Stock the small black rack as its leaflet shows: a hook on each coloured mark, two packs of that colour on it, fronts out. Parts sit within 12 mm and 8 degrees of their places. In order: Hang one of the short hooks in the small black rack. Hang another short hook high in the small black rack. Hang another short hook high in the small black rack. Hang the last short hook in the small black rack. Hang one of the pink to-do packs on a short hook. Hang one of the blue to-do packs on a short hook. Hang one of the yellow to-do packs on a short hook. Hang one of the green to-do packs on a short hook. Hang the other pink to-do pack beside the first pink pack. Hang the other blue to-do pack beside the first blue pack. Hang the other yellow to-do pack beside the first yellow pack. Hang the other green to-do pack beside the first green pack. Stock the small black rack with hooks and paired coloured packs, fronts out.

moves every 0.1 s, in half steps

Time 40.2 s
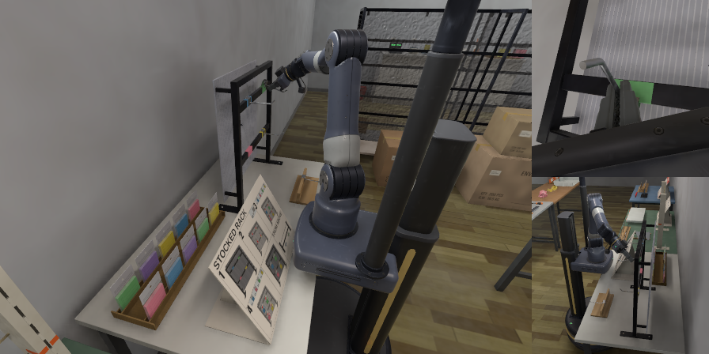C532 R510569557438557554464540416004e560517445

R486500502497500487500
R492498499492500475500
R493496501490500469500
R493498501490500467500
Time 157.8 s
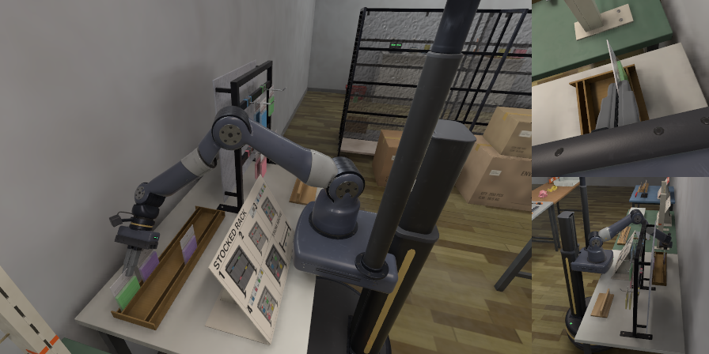C532 R408656368482570431403500525001e484561411

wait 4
R503498500
hold
hold
R503470500
R504440499500498500500
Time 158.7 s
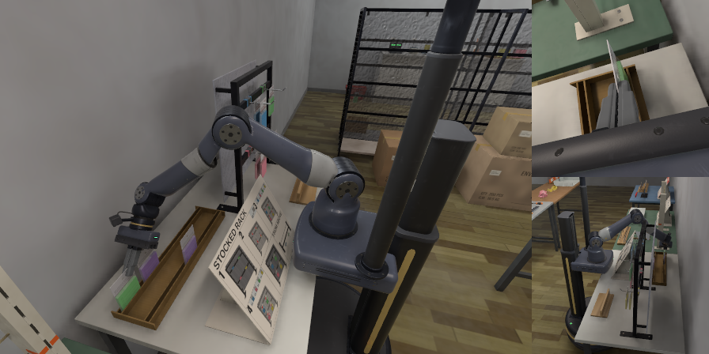C532 R409654368482570431403500525001e485560411

R515418495496488501500
R530410492494472502500
R555400508495454504500
R581400530502442506500
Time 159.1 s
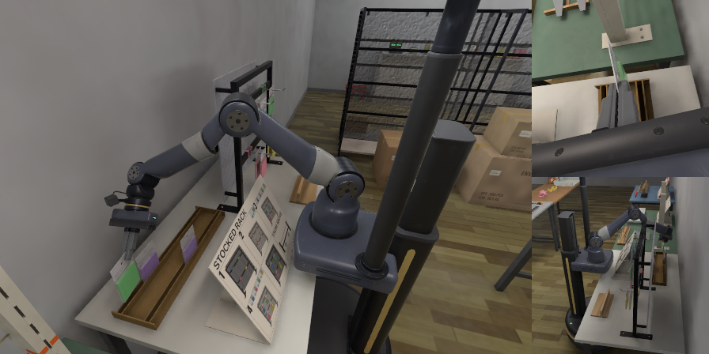C532 R415635367495568427400499506001e490551413

R598410558508436509500
R602426576513438510500
R603438589516440510500
R602442594516442510500
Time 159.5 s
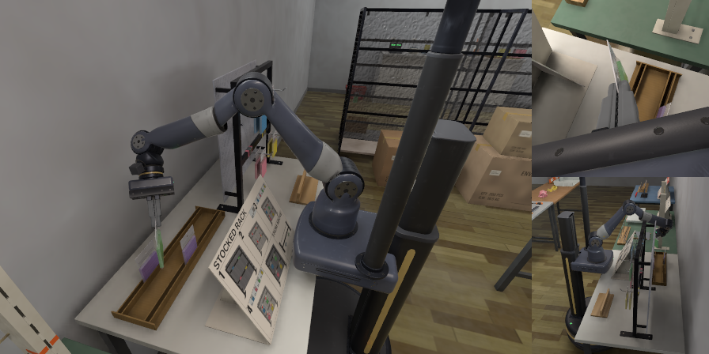C532 R436618383520575437408493461001e500539417

R600442598516444510500
R598442598518444511500
R598440598518446511500
R595440598516448510500
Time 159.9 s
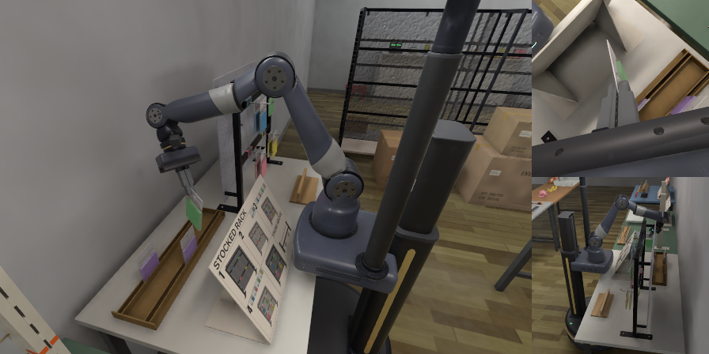C532 R456606404534584459431493428001e515527420

R593440599515448508500
R593442599515448508500
R595442598514446507500
R595442598512446505500
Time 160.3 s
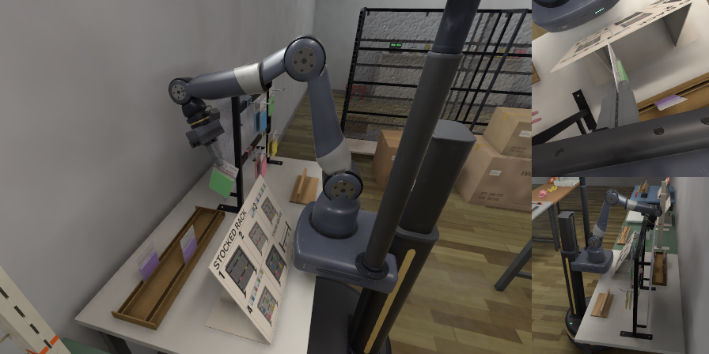C532 R476594425540590482464498407001e532518421

R593444599512448505500
R595446601514448504500
R593448602513448500500
R592452603513448497500
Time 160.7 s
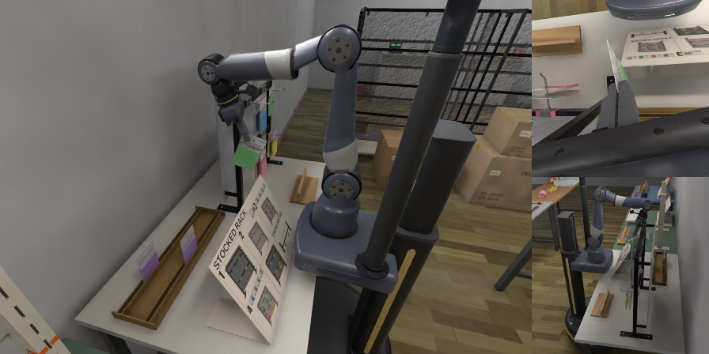C532 R493583443539592503496505400001e552513419

R591456609513446494500
R589460613514446488500
R585464620513448484500
R579468622511448480500
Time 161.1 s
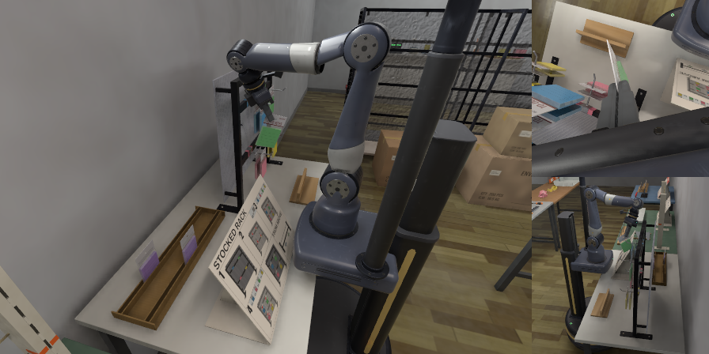C532 R514574470539588528539513409001e565512415

R574472626510450475500
R567474630511452472500
R559480636508452469500
R552484637507452468500
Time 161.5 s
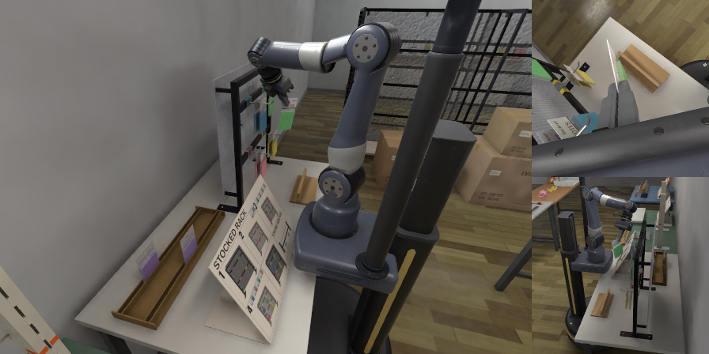C532 R528568497541578548570507429001e566512414

R543488639505452469500
R535492642504454470500
R522494645506454474500
R511494638507456478500
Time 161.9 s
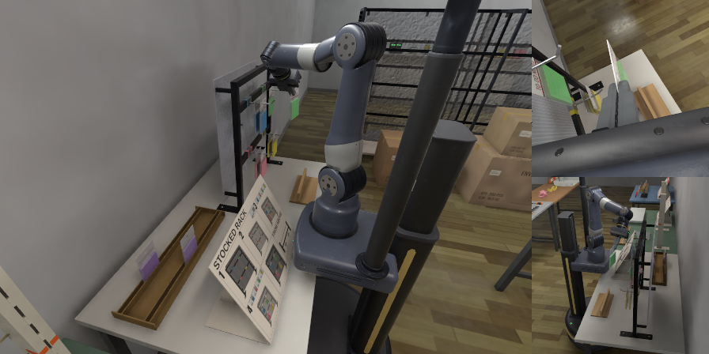C532 R535566523539569561587493452001e560512422

R501492615507462484500
R494492585506470489500
R492494543506484495500
R496496514504494499500
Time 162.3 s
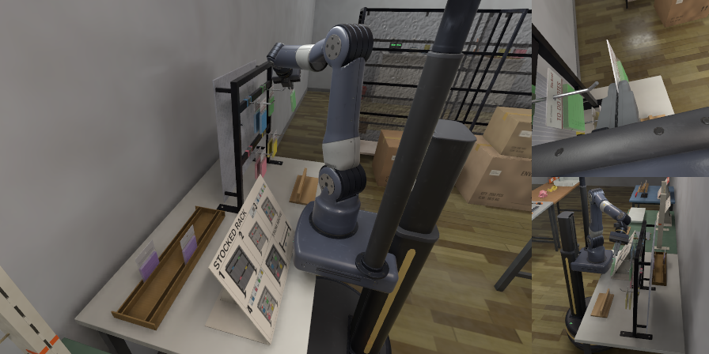C532 R535565545529563572595485474001e557514430

hold
hold
hold
hold
R498500501
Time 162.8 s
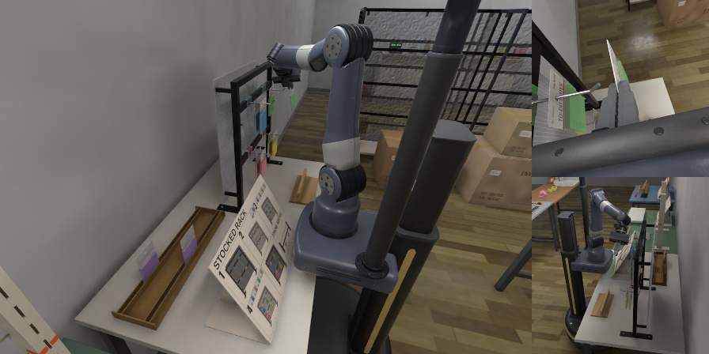C532 R535565546529562573596485475001e557514430

R497502500
hold
hold
hold
R489500502498500491500
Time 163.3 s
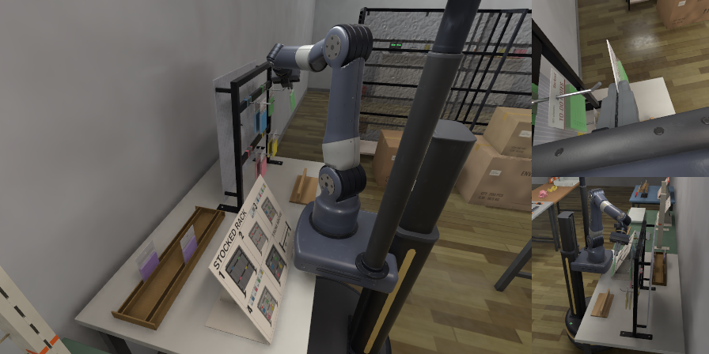C532 R535565546529562573596485475001e557514430

R477504504496502483500
R475508505496502483500
R480510504498502489500
R484510503
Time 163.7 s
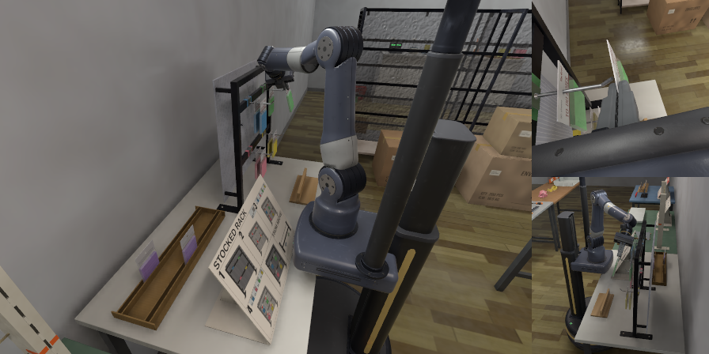C532 R530566547536560571593474474001e553515435

R487512503501500502500
R487512503501498504500
R487514503501498504500
R487514503501500507500
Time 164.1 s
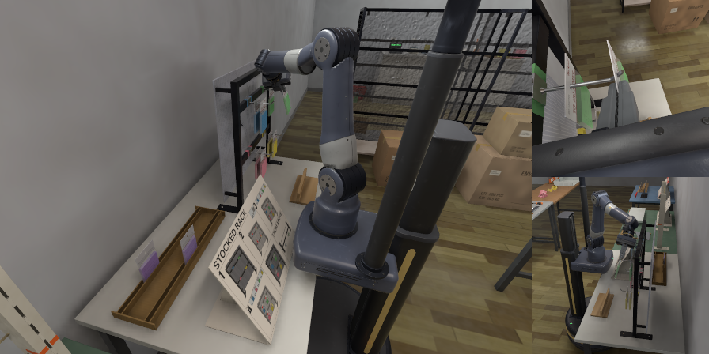C532 R527569548535560572594476475001e551516437

R487512503501500510500
R487506503501500520500
R486500502501502528500
R484498503500502534500
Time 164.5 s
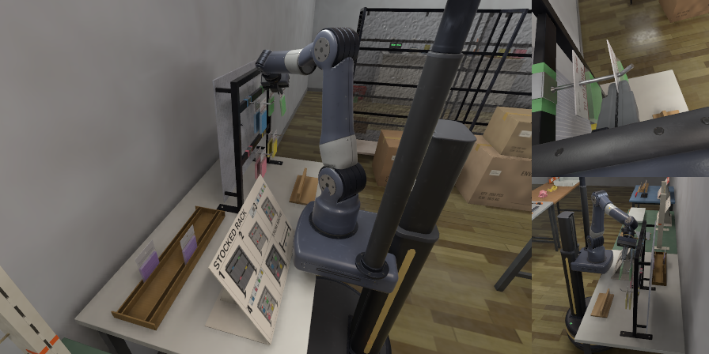C532 R524571548527564572596489474001e552516437

R481498506500500534500
R477498507500500534500
R474498507498500531500
R483500504499500520500
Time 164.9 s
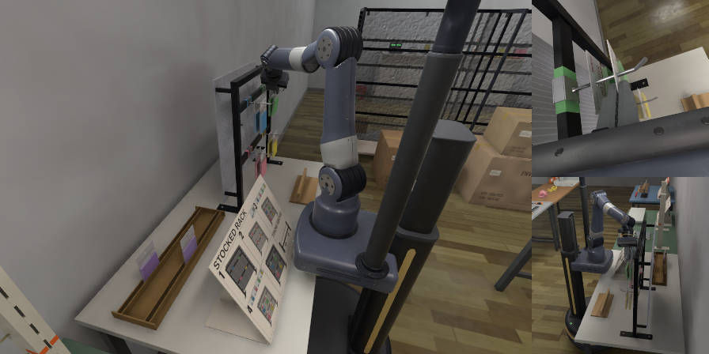C532 R519571550510570571596513474001e553515436

hold
hold
hold
hold
R502498499500500500513
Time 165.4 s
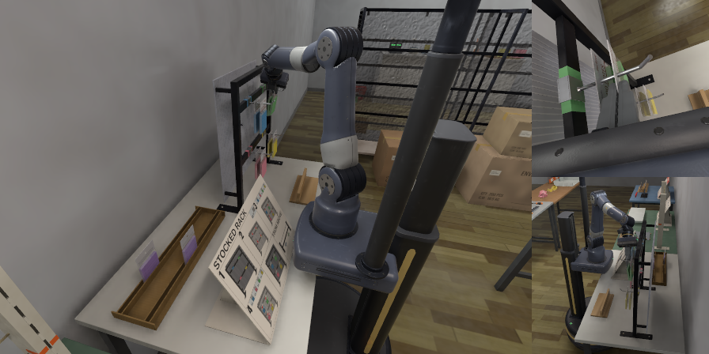C532 R518571550508570571595516474001e553515436

hold
hold
hold
hold
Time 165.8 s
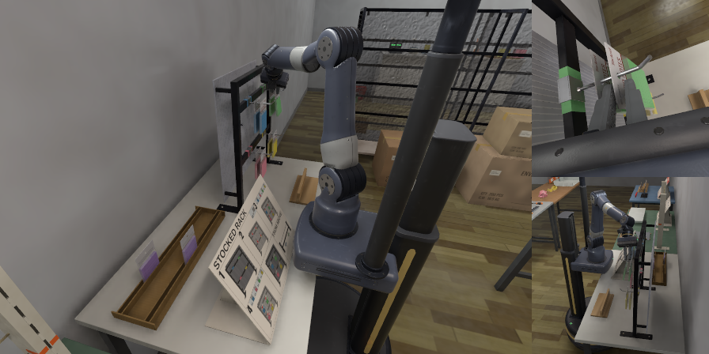C532 R518571550508570571595516474014e554515436

hold
hold
R498482483
R498464467
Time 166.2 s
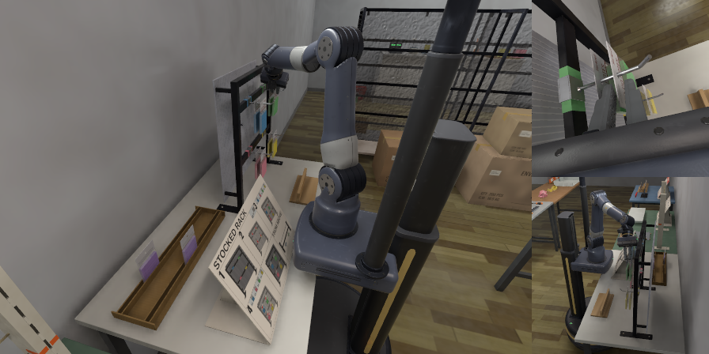C532 R518570549508570571595516474014e554515435

R506454455498498501500
R521456460497498503540
R553466491495500504540
R581482530493502504540
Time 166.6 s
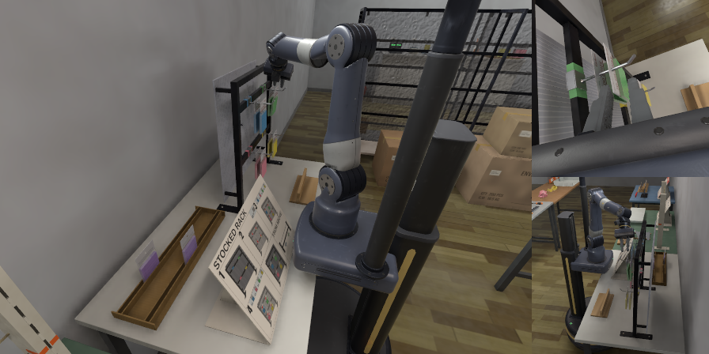C532 R523561542506571570595517474026e559513427

R587498568491502502540
R575508591494502502540
R561510608495498504540
R551508612497492505540
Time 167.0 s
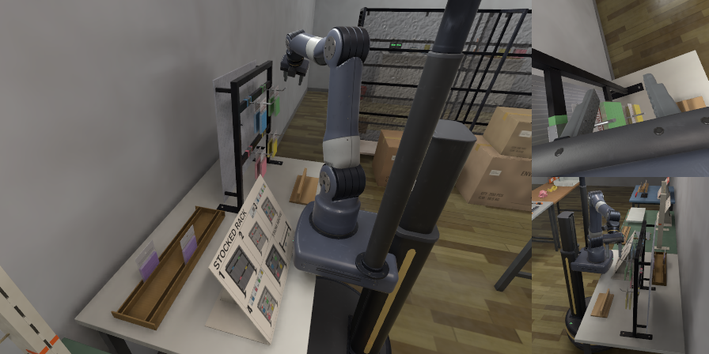C532 R539562560504575566595518473062e558516441

R557510604497492505538
R565514591497494505500
R557514575500494506500
R540510555501494504500
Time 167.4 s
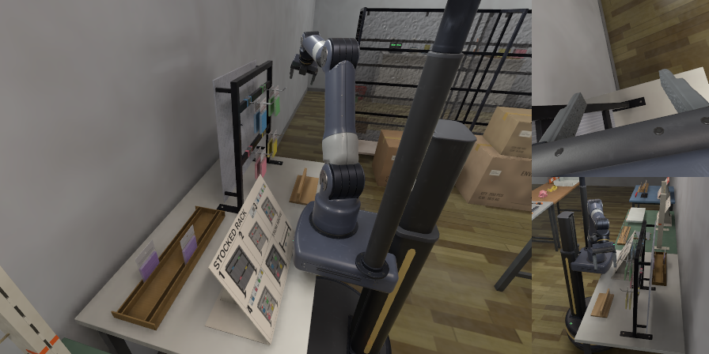C532 R551565581497577564595522478098e561524460

R519502528
hold
R499498498
hold
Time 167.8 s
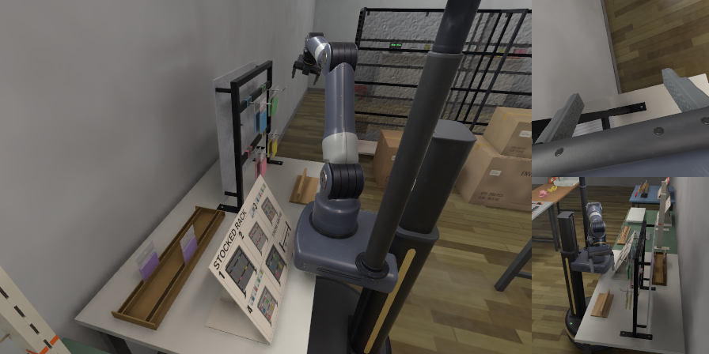C532 R554565585495577564595523480100e562526464

hold
hold
hold
hold
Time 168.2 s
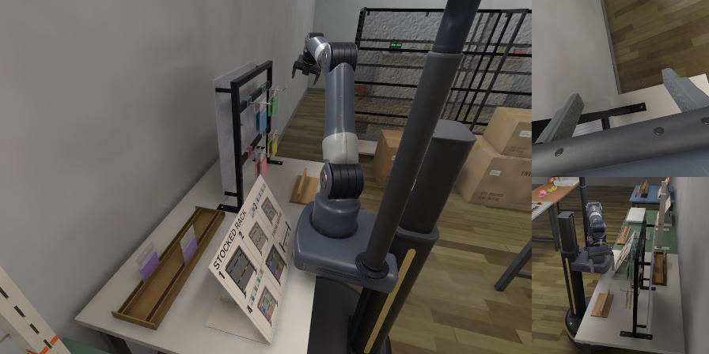C532 R554565585496577564595523479100e562526464

hold
hold
hold
hold
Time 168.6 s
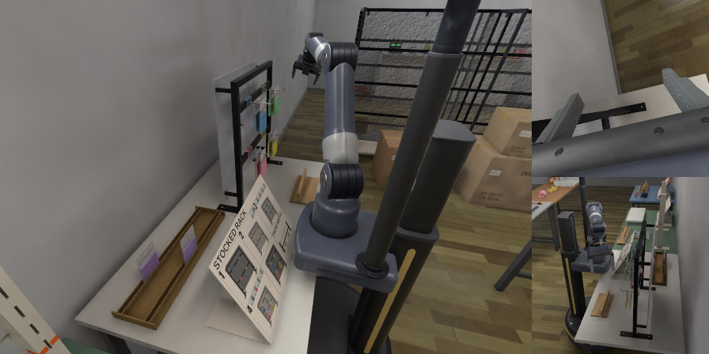C532 R554565585496577564595523479100e562526464

hold
hold
hold
hold
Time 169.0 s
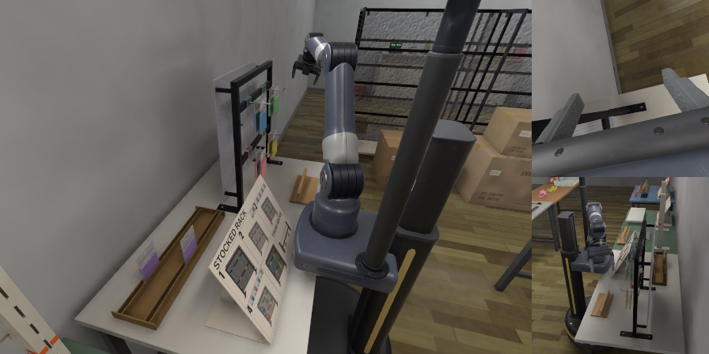C532 R554565585496577564595523479100e562526464

hold
hold
hold
hold
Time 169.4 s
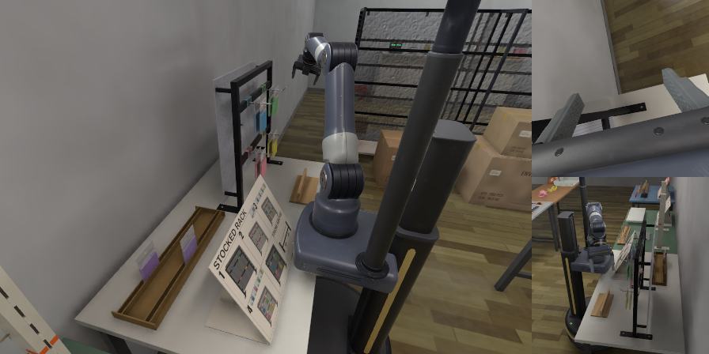C532 R554565585496577564595523479100e562526464

hold
hold
hold
hold
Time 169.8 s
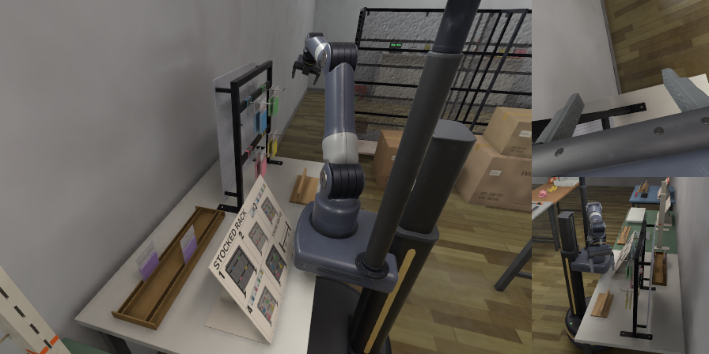C532 R554565585496577564595523479100e562526464

hold
hold
hold
hold
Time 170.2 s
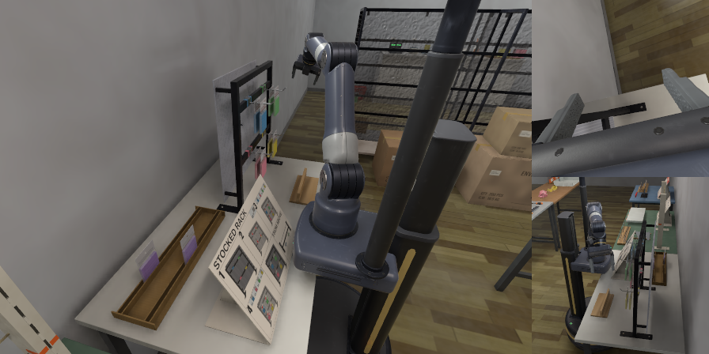C532 R554565585496577564595523479100e562526464

hold
hold
hold
hold
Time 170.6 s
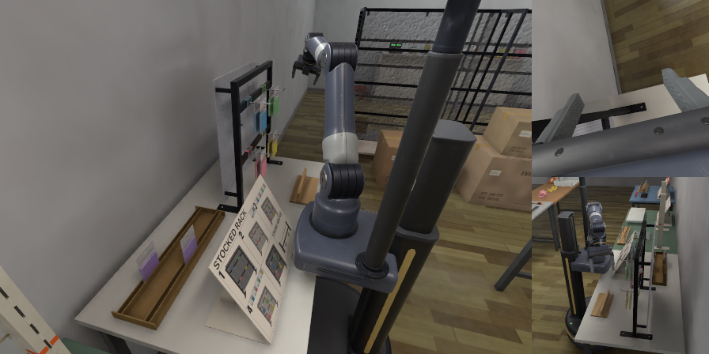C532 R554565585496577564595523479100e562526464

hold
hold
hold
hold
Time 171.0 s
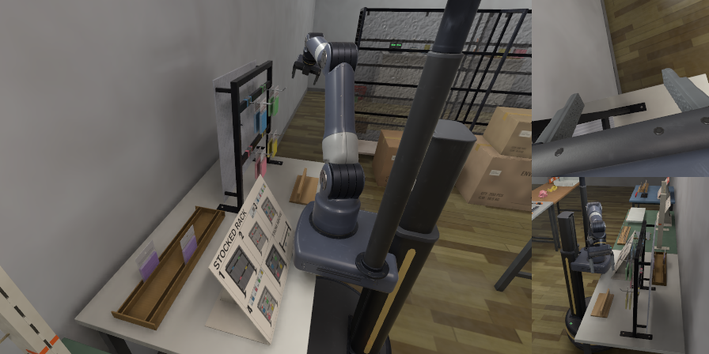C532 R554565585496577564595523479100e562526464

hold
hold
hold
hold
